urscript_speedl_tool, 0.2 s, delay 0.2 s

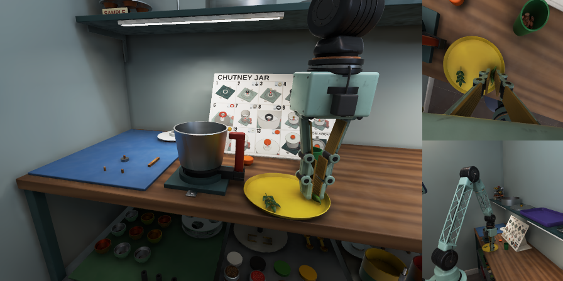R 226 236 410, 0 100 0, 100 0 1, 13. Camera 266, 0 30 95, 100 -1 0

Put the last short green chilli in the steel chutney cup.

speedl(in_tool([0.000, -0.034, -0.088, 0.00, 0.00, -0.04]), a=5)
rq_move(238)
